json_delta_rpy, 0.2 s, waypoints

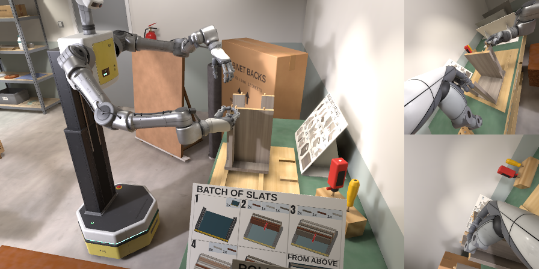R 855 -321 1055, 26 93 25, 96 -23 -14, 0, tips 18 41 122, 20 58 124, 7 49 68, -11 46 59. L 763 -25 1100, 0 0 -100, -77 64 0, 67, tips 12 -9 134, 25 -93 135, 7 -93 136, -12 -93 132. Base. Camera 976 -1449 1509, -20 87 -45, 98 20 -3

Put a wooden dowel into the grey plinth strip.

{"right": {"position": {"x": 0.4, "y": 1.2, "z": 0.6}, "rotation": {"roll": -1.3, "pitch": 0.3, "yaw": 0.0}, "thumb": {"thumb_x": 0.9, "thumb_y": 6.9, "thumb_z": -3.0}, "index": {"index_x": 0.9, "index_y": -5.8, "index_z": -3.2}, "middle": {"middle_x": 0.0, "middle_y": -0.8, "middle_z": 0.8}, "ring": {"ring_x": 0.0, "ring_y": 0.2, "ring_z": 0.7}}, "left": {"position": {"x": 0.2, "y": 0.1, "z": -0.1}, "thumb": {"thumb_x": 0.2, "thumb_y": 0.8, "thumb_z": 0.4}, "index": {"index_x": 0.7, "index_y": 0.7, "index_z": 0.0}, "middle": {"middle_x": 0.0, "middle_y": 0.1, "middle_z": 0.0}, "ring": {"ring_x": 0.0, "ring_y": -0.1, "ring_z": 0.0}}, "base": {"forward": -0.1, "left": -0.1, "turn_left": 0.0}}
